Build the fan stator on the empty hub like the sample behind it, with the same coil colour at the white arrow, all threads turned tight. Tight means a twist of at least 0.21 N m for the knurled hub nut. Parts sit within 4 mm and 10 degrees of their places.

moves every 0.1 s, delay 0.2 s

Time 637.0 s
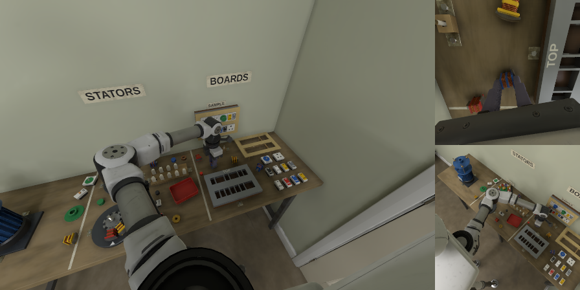C543 R494651380500600499552500415024e436575314

R492464493500496500500
R483466486499493500500
R473475478499489499500
R464487469500485499500
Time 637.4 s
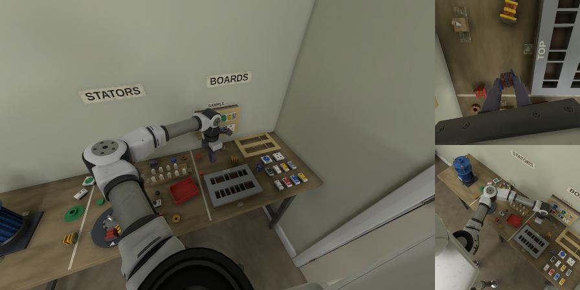C543 R493638379500600500555501416024e434569311

R458495463500482500500
R455499460500481500500
R454501460500481500500e471498448
R454501460499481500500e475499447
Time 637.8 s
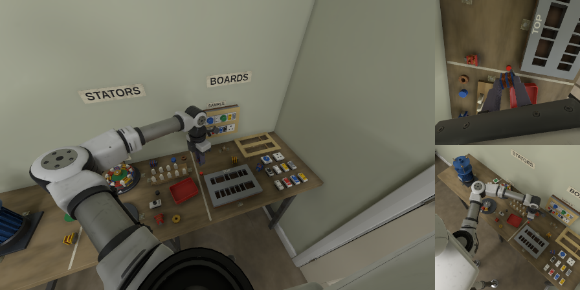C543 R478631366500600500571500430024e422563296

R454501460499481500500
R453500460500481500500
R453500459500480500500
R454501459499480500500
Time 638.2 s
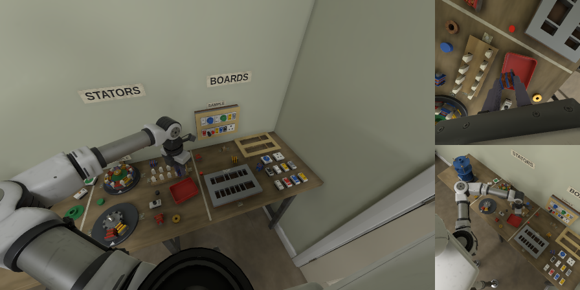C543 R456632346500600500590500456024e409561265

R454501460499481500500
R454501460500481501500
R454501460500481501500
R456503461500482500500
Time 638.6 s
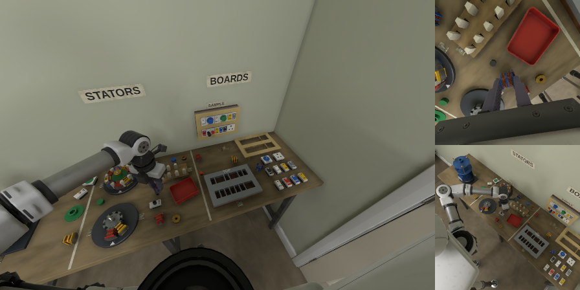C543 R438632330500600500598500481024e407560246

R462506467500484500500
R471509474499488500500e505506472
R480509483499492500500
R489509491500496501500
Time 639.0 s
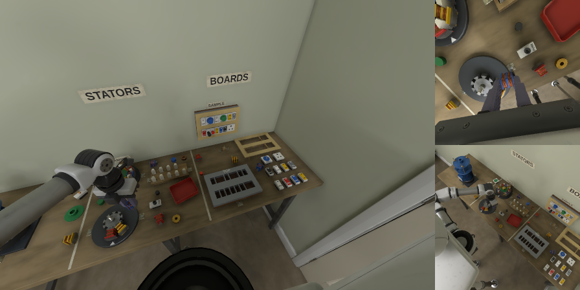C543 R418634312500600501599500511024e410561222

R496507497500498501500
hold
hold
hold
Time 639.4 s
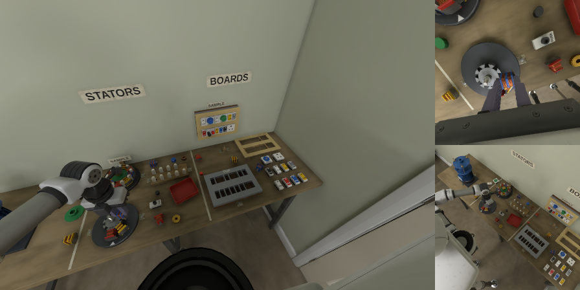C543 R414638309499600500599501516024e411562220

R501506499
R501512498499501499500
R501517499
R500519500500500500500
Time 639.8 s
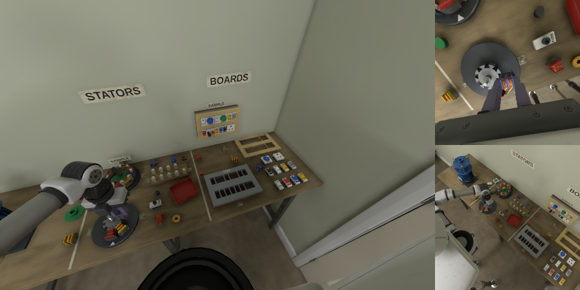C543 R414639309499600500599501516024e411563220

R500518500
R501514500
R501508500
hold
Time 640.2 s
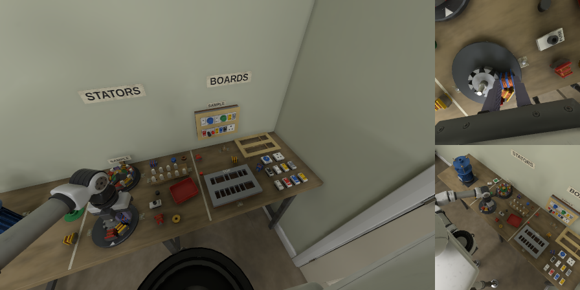C543 R414647308500600500599500516024e410567221

hold
R500502499500500500510
hold
hold
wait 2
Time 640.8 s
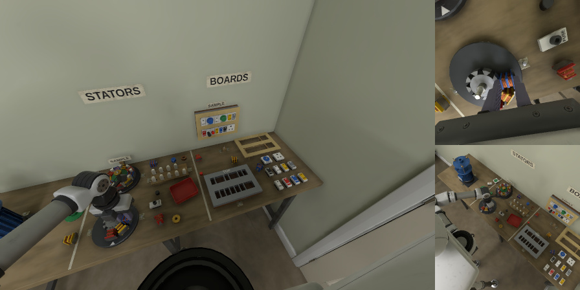C543 R414648308500600500599500516024e410567221

hold
R500497500
R500490500
R502481503500501500500
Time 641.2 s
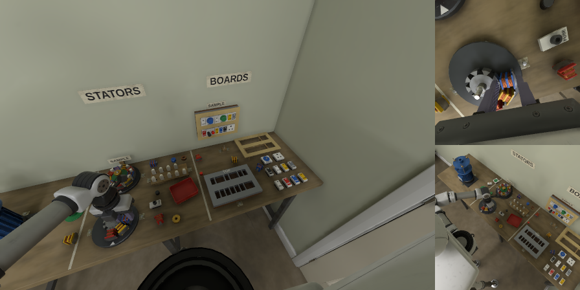C543 R414648308500600500599500516034e410568221

R505474508500503500500
R511474516501507500500
R518479527502512500500
R525487537502517500500
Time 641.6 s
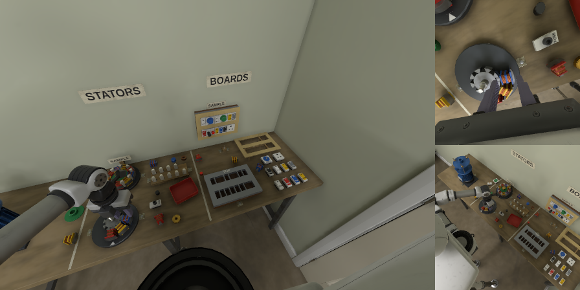C543 R416639311500600500599500513034e410562223

R531497546502521499500
R535503550503522499500
R536504551503523499500
R536504551503523499500
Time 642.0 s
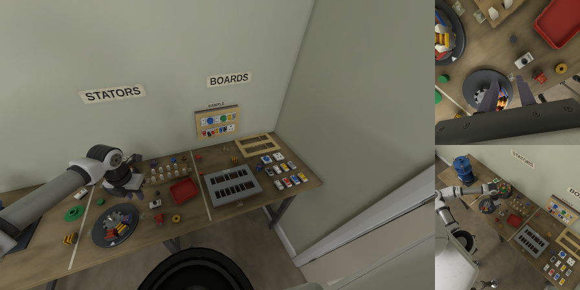C543 R425635325500600503599500490034e407562236

R536504551504523499500
R536504550504523499500
R536504550503523498500
R536504550503523498500e515516552
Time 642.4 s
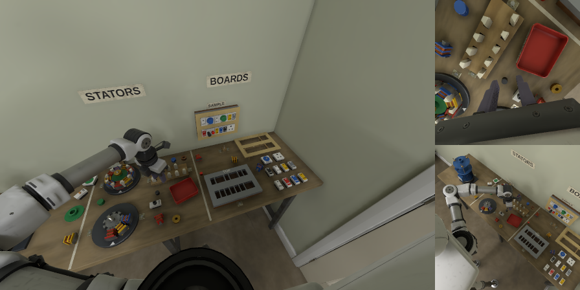C543 R443637350504600507588500452034e408567266

R536504550503523498500
R535504549502522498500
R535505548502522497500
R531508543502519497500
